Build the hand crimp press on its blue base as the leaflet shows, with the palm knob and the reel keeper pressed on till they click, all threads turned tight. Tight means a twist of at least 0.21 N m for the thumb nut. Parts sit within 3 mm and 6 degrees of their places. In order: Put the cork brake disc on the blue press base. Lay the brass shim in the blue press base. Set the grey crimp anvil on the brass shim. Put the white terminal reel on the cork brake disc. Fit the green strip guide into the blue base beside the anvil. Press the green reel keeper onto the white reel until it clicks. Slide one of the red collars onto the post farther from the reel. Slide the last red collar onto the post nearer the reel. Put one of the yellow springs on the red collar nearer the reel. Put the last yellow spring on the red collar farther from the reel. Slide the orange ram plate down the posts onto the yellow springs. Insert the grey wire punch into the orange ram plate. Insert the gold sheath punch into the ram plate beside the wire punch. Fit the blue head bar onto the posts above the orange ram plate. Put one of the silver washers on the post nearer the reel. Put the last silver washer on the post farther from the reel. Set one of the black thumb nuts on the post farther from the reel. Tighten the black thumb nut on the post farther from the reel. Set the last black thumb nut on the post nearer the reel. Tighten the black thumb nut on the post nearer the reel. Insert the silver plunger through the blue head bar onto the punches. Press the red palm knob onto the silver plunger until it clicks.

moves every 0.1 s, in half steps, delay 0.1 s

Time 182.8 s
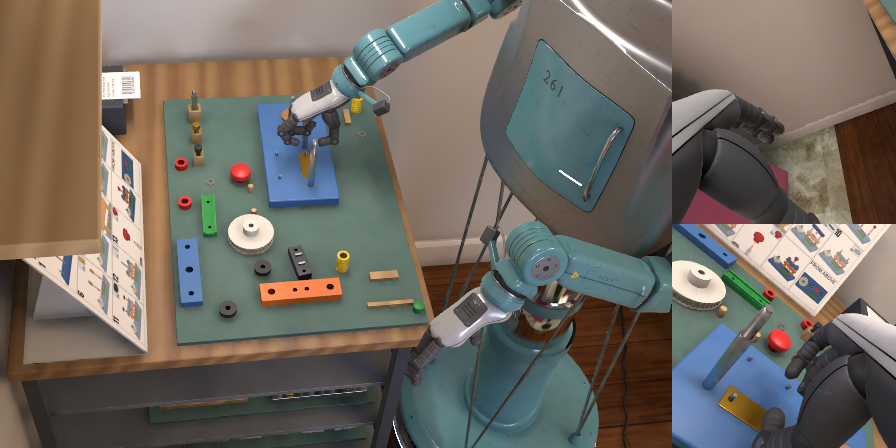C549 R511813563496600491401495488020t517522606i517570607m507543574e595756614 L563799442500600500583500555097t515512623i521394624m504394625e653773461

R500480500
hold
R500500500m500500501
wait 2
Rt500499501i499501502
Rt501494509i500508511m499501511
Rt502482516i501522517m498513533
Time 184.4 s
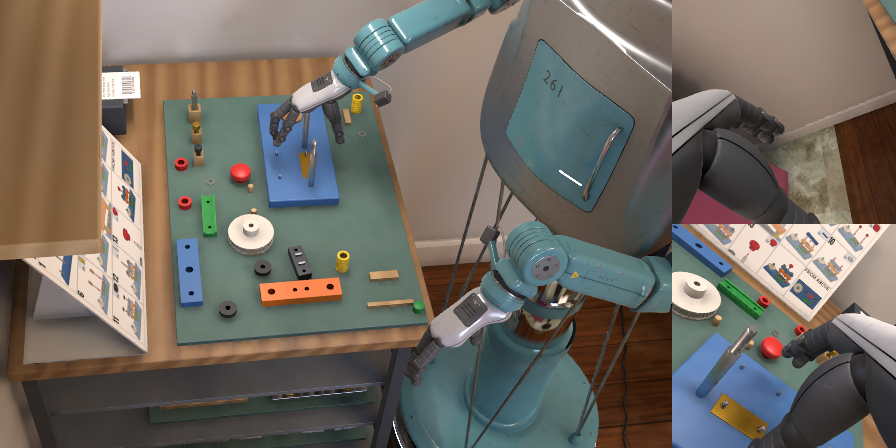C549 R511809563496600491401495488096t515489623i524604625m506605625e594755615 L563799442500600500583500555097t515512623i521394624m504394625e653773461

R499472486t500516501i500490500m500487500
R498478456502496501500m500488500
R498502425503492500500t500511500i500491499m500488500
R498518404503490500500t500512500i500489500m500488500
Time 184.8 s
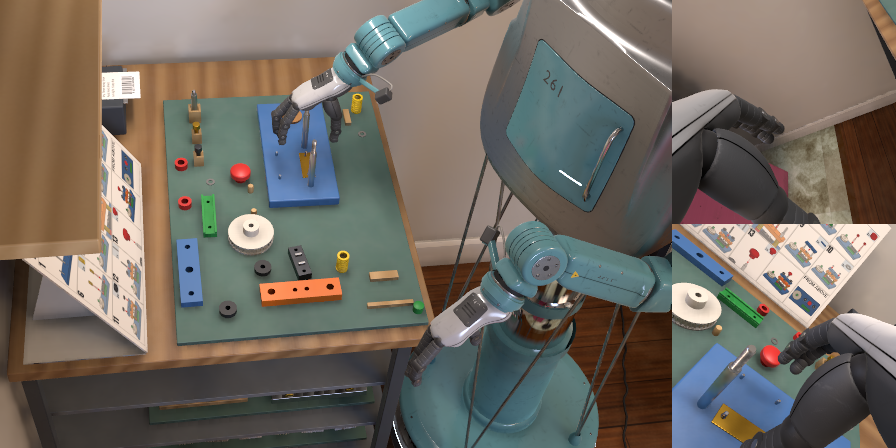C549 R511806559496600492401495487076t516503624i523593626m506593625e592756614 L563799442500600500583500555097t515512623i521394624m504394625e653773461

R497524398504488501500t500513500i500488500m500488500
R498524397504488501500t500505500i500488500m500495500e464540431
R498524397506490500500t500503500i500495500m500495500e464534428
R498522397504490498500t500498500i500499500m501500500e469530422
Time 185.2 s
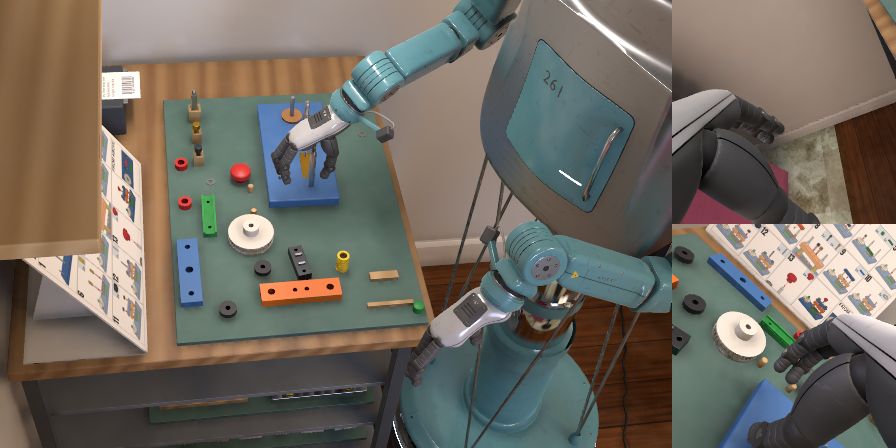C549 R510811536496600495403495478050t515515624i523579625m506580625e584767596 L563799442500600500583500555097t515512623i521394624m504394625e653773461

R497522395503488500500t500503500i501500500m500498500
R497522401504488501500t500502500i500498500m500498500
R498522409504490501500i500498500m500499500
R499526436502494501500i500499500e476506457
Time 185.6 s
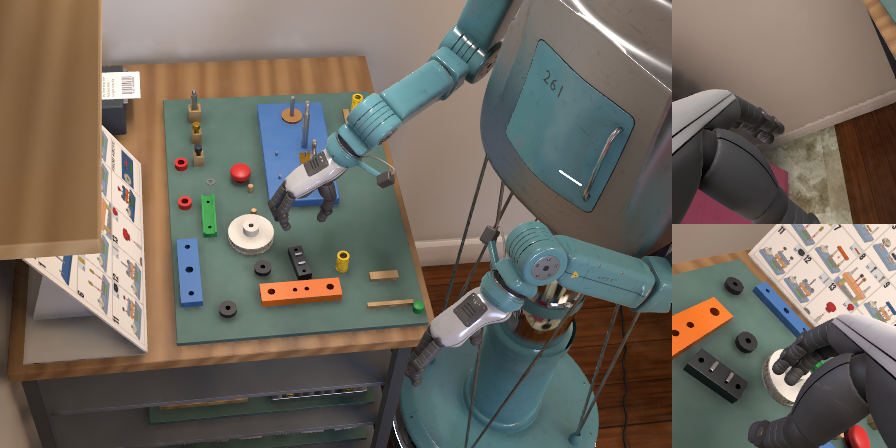C549 R510816514497600498405496470046t516516625i524578625m506577625e579772579 L563799442500600500583500555097t515512623i521394624m504394625e653773461

R500532466500496500500t500502500i500499500m500499500e473498488
R499526489t499500500m500499500e481496504
hold
Rt499500500
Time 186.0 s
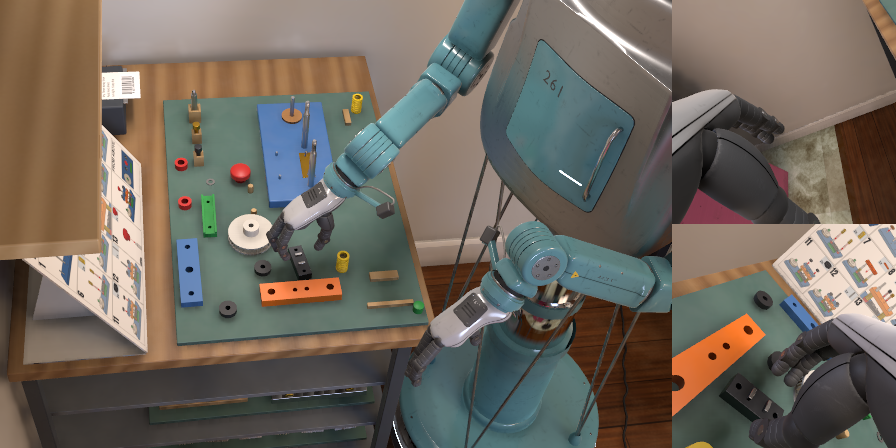C549 R510821508497600499405497468045t515517625i524577625m506577625e575771577 L563799442500600500583500555097t515512623i521394624m504394625e653773461

hold
Rt500501500
hold
Ri500499500m500499500
R498510496t500505500i500495500m500495500
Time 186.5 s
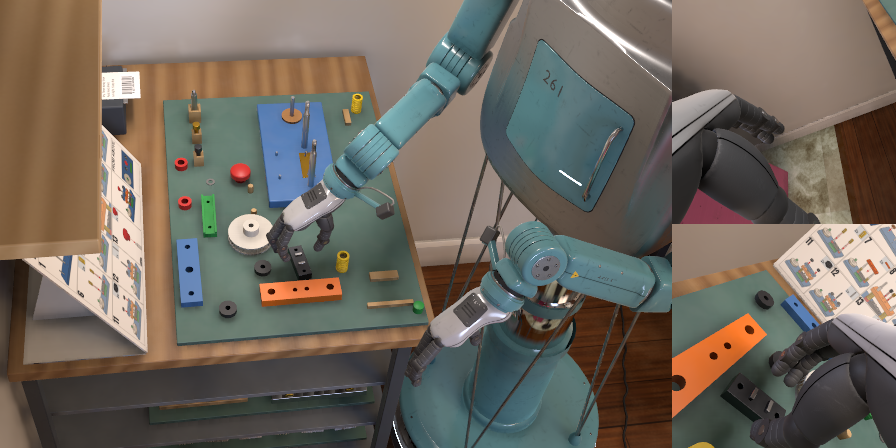C549 R510821508497600499405497468044t515517625i524576625m506576625e575771577 L563799442500600500583500555097t515512623i521394624m504394625e653773461

R495524493500502500500
R495532493t500505500i500495500m500495500
R497534497t500505500i500495500m500495500
R498524499t500504500i500495500m500495500
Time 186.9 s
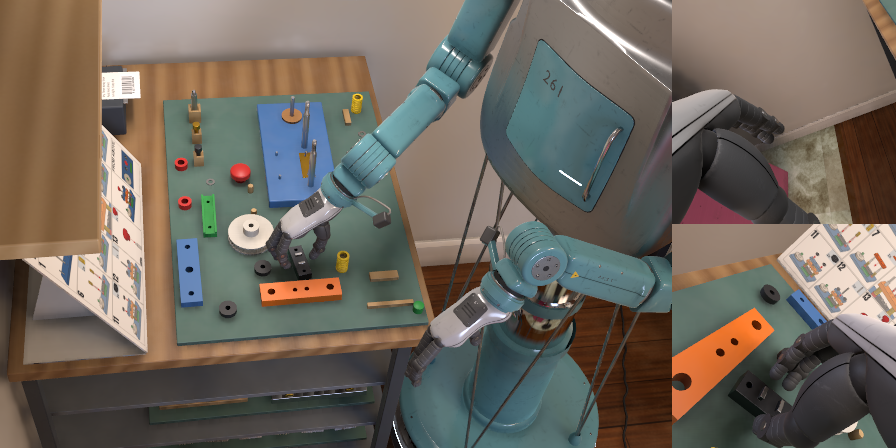C549 R509826507497600499405497469034t515522625i524571625m506571625e575771576 L563799442500600500583500555097t515512623i521394624m504394625e653773461

R500512500t500505500i500495500m500495500
Rt500505500i500495500m500495500
Rt500506500i500495500m500495500
Rt501506500i500494500m500495500
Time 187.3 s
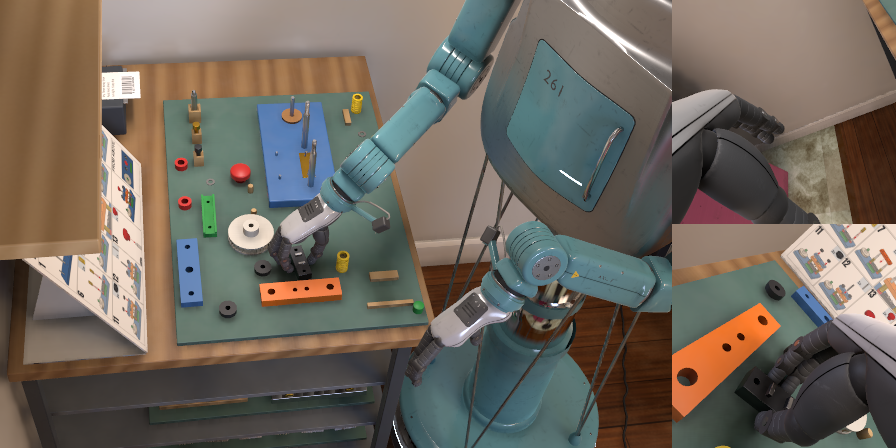C549 R509828506497600499405497469025t514525625i524565626m506565625e575772575 L563799442500600500583500555097t515512623i521394624m504394625e653773461

Rt501507499i500494500m500495500
Rt501509499i500499500m500501500
Rt501511498i499497499m500498499
Rt502519495i499493497m500494497
R499496502t503526491i498488495m499489495
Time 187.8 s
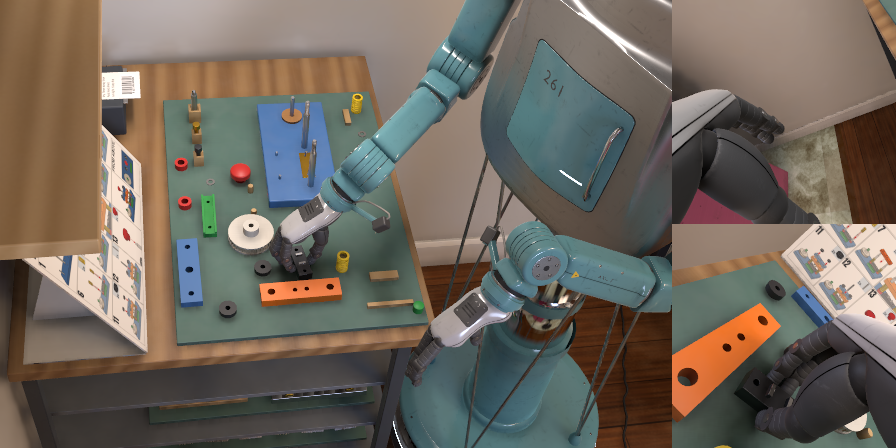C549 R509828506497600499405497469021t514527625i524562626m506563625e575772575 L563799442500600500583500555097t515512623i521394624m504394625e653773461

R497474500t503527490i498487495m499489495
R498444499t503526491m499488495
R500414500
R502398504
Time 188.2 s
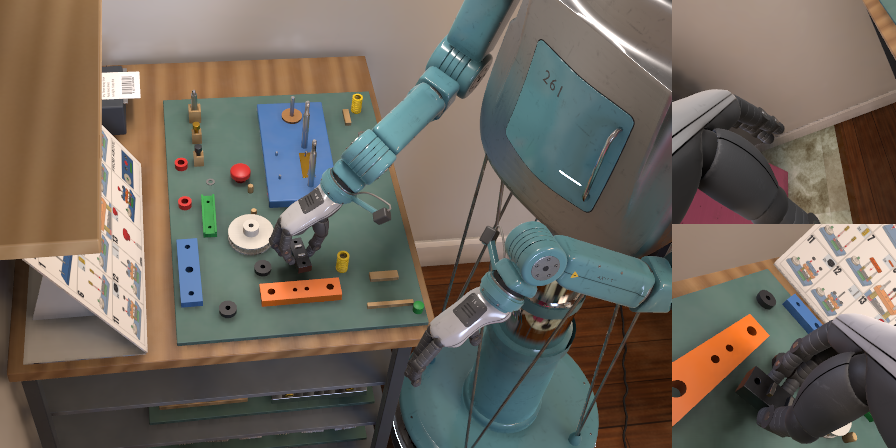C549 R509820506497600499405497469018t515529625i524562625m506562625e575771576 L563799442500600500583500555097t515512623i521394624m504394625e653773461

R501394511e481496510
R500402528500502500500e480494520
R502422559500506500500
R503444586501510498500
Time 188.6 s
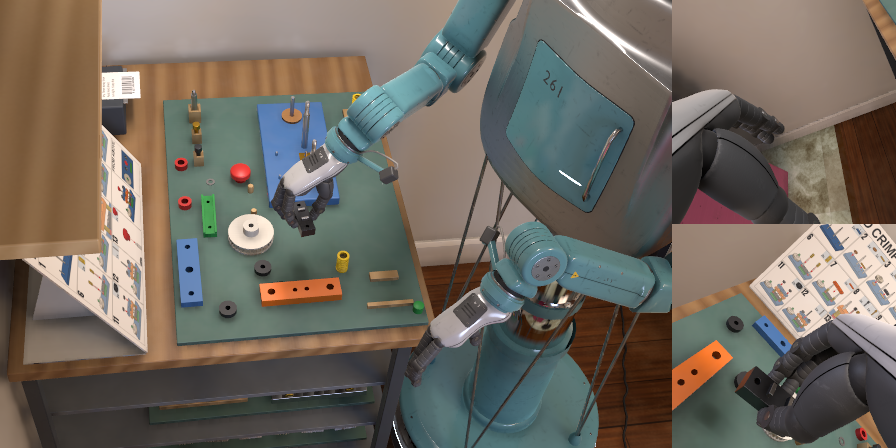C549 R509799511496600498405496470018t515529625i524562625m506562625e572771578 L563799442500600500583500555097t515512623i521394624m504394625e653773461

R504460600501510498500
R503468605501510498500
R503472608501510498500
R505472606500510500500
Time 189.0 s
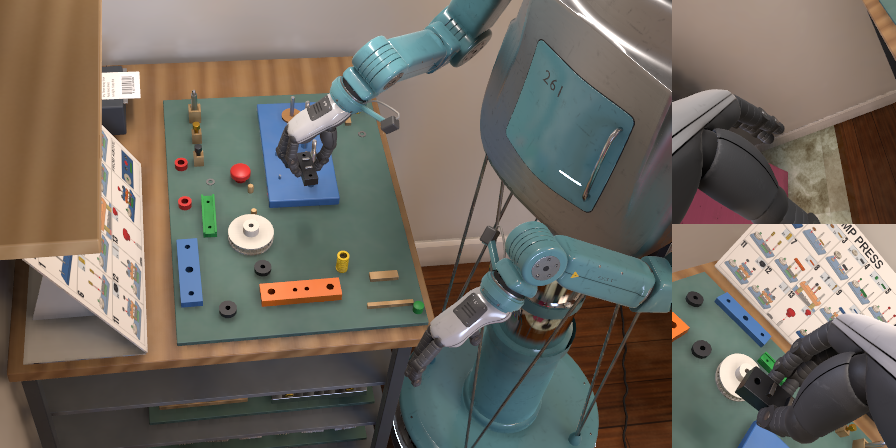C549 R510791532497600499403497477018t515529625i524562625m506562625e575768592 L563799442500600500584500555097t515512623i521394624m504394625e653773461

R503470605500510500500
R503478602501510498500
R504504595501510498500
R504538579501508498500
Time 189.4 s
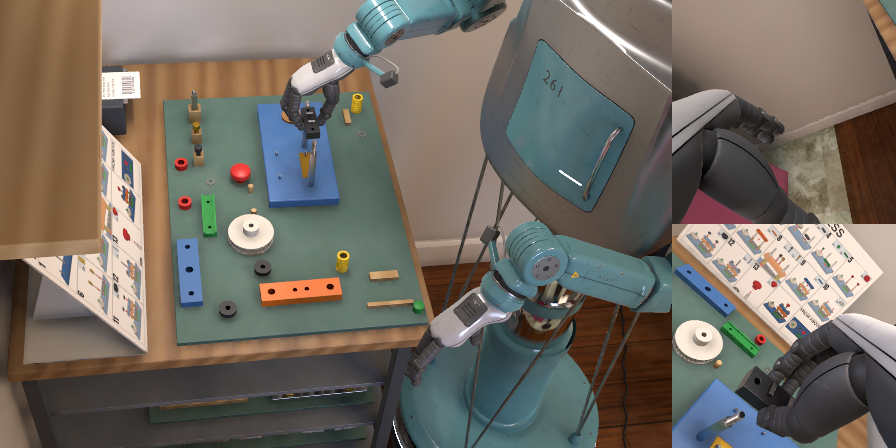C549 R510787554498600499401497484018t515529625i524562625m506562625e582761608 L563799442500600500584500555097t515512623i521394624m504394625e653773461

R502574547
R500596518502502501500e535502493
R500604503e524512481
R500598497e518516476
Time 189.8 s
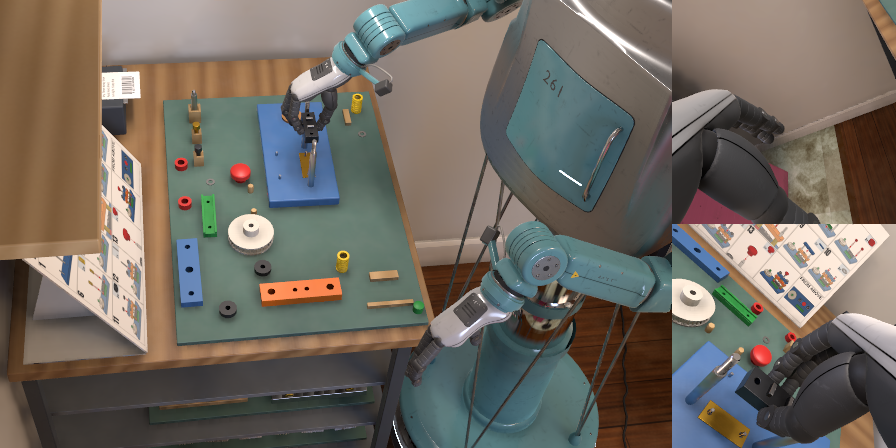C549 R510806562498600499401498487018t515529625i524562625m506562625e593758612 L563799442500600500583500555097t515512623i521394624m504394625e653773461

R501578496e511514478
R501552498
R501526498
hold
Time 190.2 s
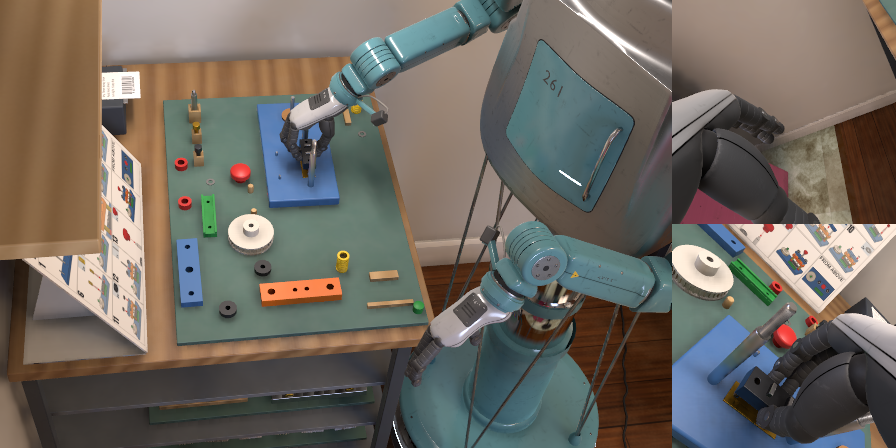C549 R511818562498600499401498487018t515529625i524562625m506562625e595760608 L563799442500600500583500555097t515512623i521394624m504394625e653773461

hold
R500500500
R503504500500498503500
R503508500
R503510500500500500500
